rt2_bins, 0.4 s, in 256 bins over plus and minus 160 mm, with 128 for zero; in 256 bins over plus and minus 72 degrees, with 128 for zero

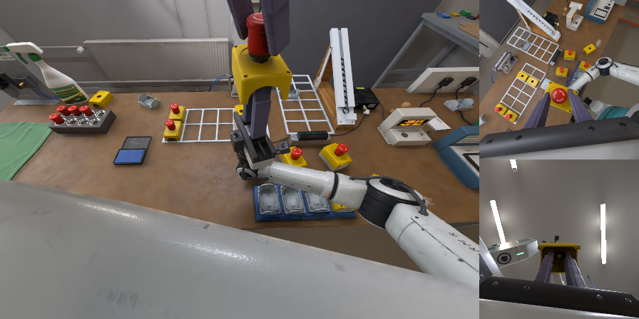R 363 37 426, 1 1 100, 87 50 -1, 25. L 363 40 471, 30 -26 -92, -64 -77 1, 45. Base. Head 13 57. Camera 138 15 546, 53 12 -84, 22 -98 0

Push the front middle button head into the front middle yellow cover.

0 128 128 128 128 128 128 225 129 127 122 153 157 130 204 128 128 128 128 128
